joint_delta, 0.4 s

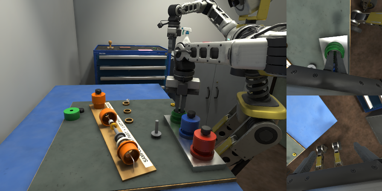R joints 137 38 -123 110 -56 79 -122, 391 -158 1045, 0 0 -100, 0 -100 0, 110. L joints 56 93 -64 139 85 -83 -36, 269 326 887, 0 0 -100, -99 -13 0, 7. Torso joints 372. Base. Camera 218 941 1170, 27 -89 -35, -95 -30 3

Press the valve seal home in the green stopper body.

R498494501494502502499500 L478495479491469527499502 T499 B500500500
